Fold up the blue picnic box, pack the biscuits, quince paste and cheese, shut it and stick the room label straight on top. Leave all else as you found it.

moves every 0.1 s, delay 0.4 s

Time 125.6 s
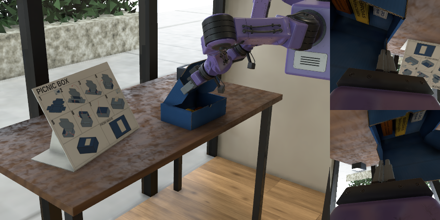C520 R559613684449575543433497426000e616529726 L519629653443568546442506419002e539552554

R472487499490500488500e495514503
R478499503493500492500
R486508504
R491511504498500499500
hold
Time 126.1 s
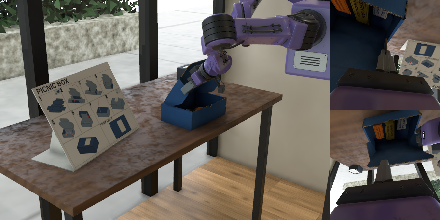C520 R551598674463588532435500424000e617525723 L519629653443568546442506419002e539552554

hold
hold
L500501500499500499518
hold
R499502501 L500500501
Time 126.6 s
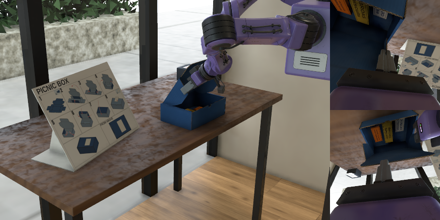C520 R546600675468591527435500424000e614530724 L518629652442568546442506419002e539552554

L500500501
L501498500
L506487494
L509475486500502500510
L499473476497508501500
L483480469493514502512
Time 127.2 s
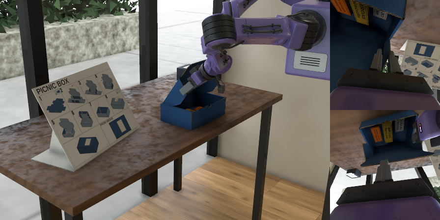C520 R546600675468591527435500424000e615530724 L519630652443568545442506418020e539552555

L468490466490519503500
L460497470490521504510
L460502480490521504500
L461505493490521504510
L463507511489521504500e484484524
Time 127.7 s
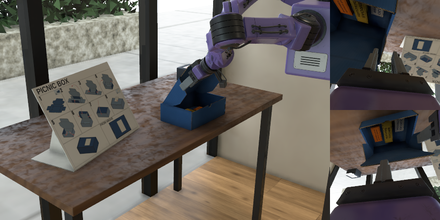C520 R546600675468591527435500424000e614530724 L519622645446569547436502423040e545550543

L465510525489521504510
L467511536489521504500
L468512541489521504510
L468512543489522504500e476491564
L468511544489522504509e480505559
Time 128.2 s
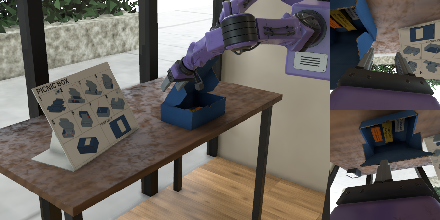C520 R546600675468591527435500424000e615530724 L503622638457574552416488447060e549548537

L470512544490522504500e484519552
L474512544490521504505e487525551
L484513545490521504500e491526551
L495512544489521503500e495525549
L510512544489522503500e499518548
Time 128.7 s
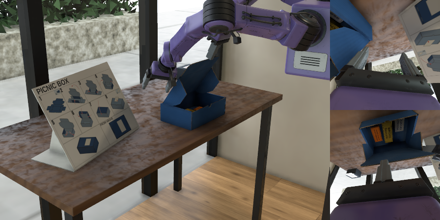C520 R546600675468591527435500424000e614530724 L488627655470581550405477479089e538541562

L522512543489522504500e502513544
L530511543490521504500
L533511543490521504500
L534511543490521504500
L534512543489521504500
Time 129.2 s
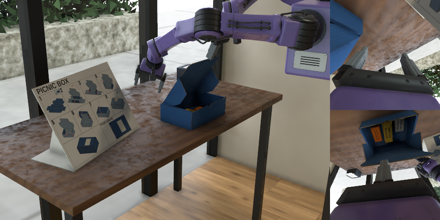C520 R545600675468591527435500424000e614530724 L482632674481587545405472514094e534552584

L535517541490519504500
L534524537491517503500
L529529526495511502500
R500503500 L520530514e509521517
R503507498 L511521505e503514505
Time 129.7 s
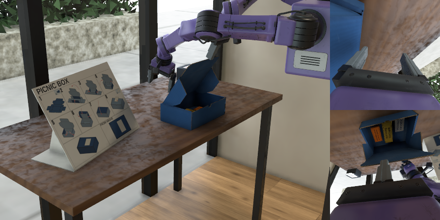C520 R545600675468591527435500424000e614530724 L496636692489593536417472548094e538555603

R506511495 L504511501e501506500
R508515493 L501504501500500500500e501502501
R509518493 L501503501
R508521493
R506524495e494511498
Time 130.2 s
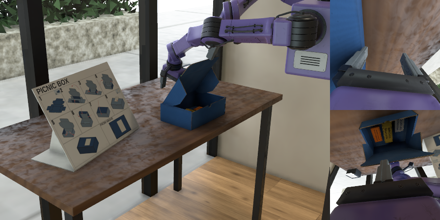C520 R546600675468591527435500424000e614530724 L507647703492595530426474562092e543563616

R504529497e493514498
R502533499e492518498
R499537502e492519498
R498538502e492520498
R497535503e493519498 L501503500
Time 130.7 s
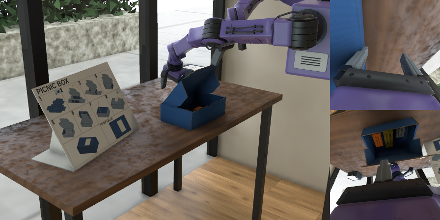C520 R551606671468591527435500424000e613531722 L507647703491595530427474563092e544564616

R497531503e494517498
R498521503
R499511502
hold
hold
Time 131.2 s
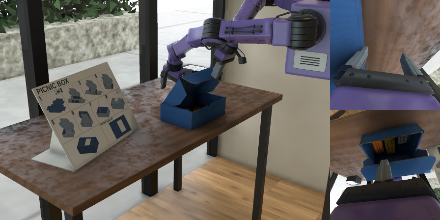C520 R551620671468591527435500424000e610539722 L507647703492595530427474563093e544563616

hold
L496488497497499502500
L494473493495498505500
L501457487492497507500
L512453481492497507500
L520459481492497506500
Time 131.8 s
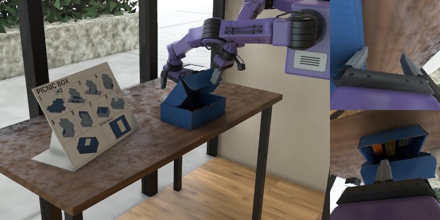C520 R550625671468591527435500424000e609542721 L507648703492595530427474563093e544563616

L519470483494498505500e499464487
L517487486
L513501488
R501499499 L509507492
R503499498 L505506496
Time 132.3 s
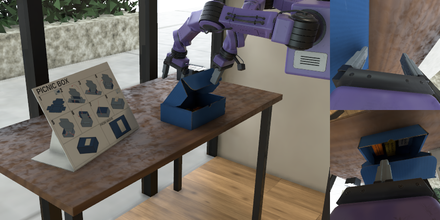C520 R550625671468591527435500424000e609542721 L509632698483596520427474563094e542547613

R502506499 L504505497
R500515501 L504506497
R497523503 L505507496
R496525504e496516498 L505508496
R495525504e496518498 L505509496
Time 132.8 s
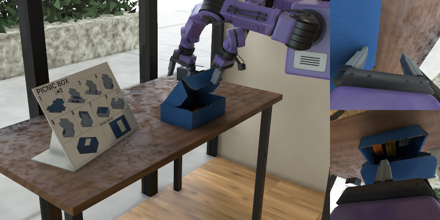C520 R551625671468591527435500424000e609541721 L515630693480596517427473563092e542541610

R496525504e497520500 L505510496
R499524502e496517497 L505511496
R501523499 L505512496
R503521497 L505512496
R504520496 L504512497
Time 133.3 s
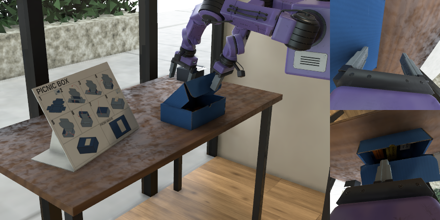C520 R551633671468591527435500424000e608546720 L516632692480596517427474563092e541541609

R504519496 L503511497
R506516496 L503510498
R510501492e499500498 L502508499
R516482489e501487500 L501506499
R526466496e508474511 L501508499
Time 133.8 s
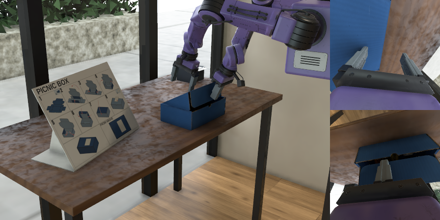C520 R551643670468591527435500424000e606552719 L518635690480597517427474563093e541542609

R534461509e516467521 L502512499
R540467528e526469534 L502515499
R540477537e531476538 L501515499
R528489531 L500515500
R514495517 L500513500
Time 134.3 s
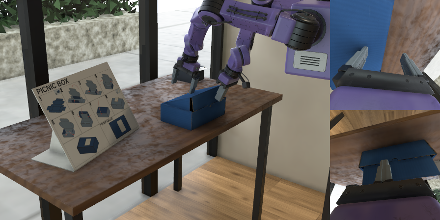C520 R557641667467591527435500424000e606550718 L519638690481597517426474563093e541542609

L499512501
L499509500
hold
hold
L499503501
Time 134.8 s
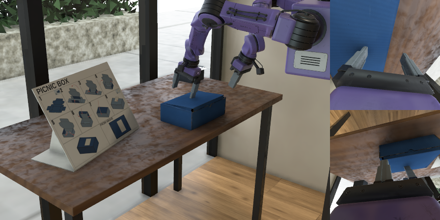C520 R571631678467591527435499424000e616540731 L520643689481597516427475563094e541545610

R500501500
hold
R500501503501499499500 L499501501
R499501516503496498500 L499489500500499500500
R497501531507492497500 L498475496498499498460e498488489
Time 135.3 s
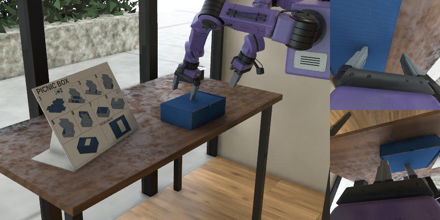C520 R571631678468591527435500424000e616540731 L520644689481597517427475563093e541546610

R497502546510488496500 L491470480495499494460e493489478
R497502555513486494500 L485475461492500490460
R497502559514485493500e524501522 L480483446490500488461
R495502560514484493510e526501522 L479488442490500488500
R495502561514484494507e527501521 L481492449492500491500
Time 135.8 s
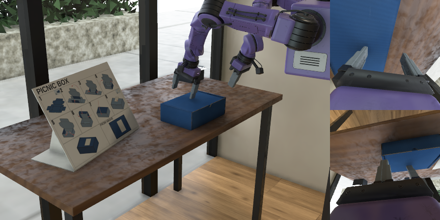C520 R570632685468590530440505420000e620540735 L519640689482597515426476563073e540543608

R496502562514484494500e526501519 L486494461
R497502562514484494504e525503517 L492497477
R497502561514484493513e524502515
R496502560514484494500e523502513
R495502561515484494507e521503511
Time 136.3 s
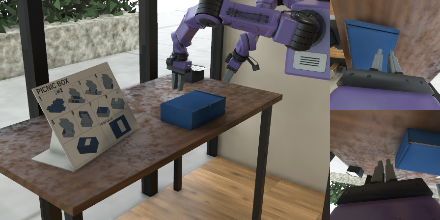C520 R568632708468586539459525412006e629540743 L512633669496600504423494564019e537542595

R495502561515484494500e520503510
R496502561515484494506e519503509
R496502560514485494500e518503508
R496502560514484494507e517502507
R495503560514484493500e514504506
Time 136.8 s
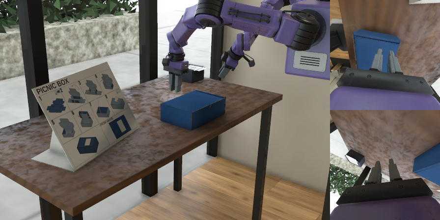C520 R566633734465580549484546413024e639541750 L510632663498600502423497564019e536541591

R494503560514484493503
R494503559514484494500
R494503559514484494500
R494504559514484494500
R494504559514484494500
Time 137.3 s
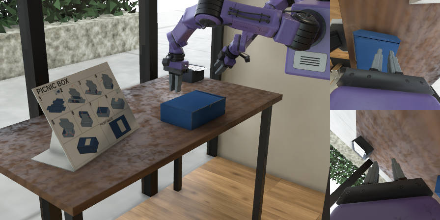C520 R564634761460572556509564424037e647542753 L510632663498600502423497564019e536541591

R493505558514484494500
R492504556513485494500
R491506546511488495500
R491507534507491497500
R493506518504495499500
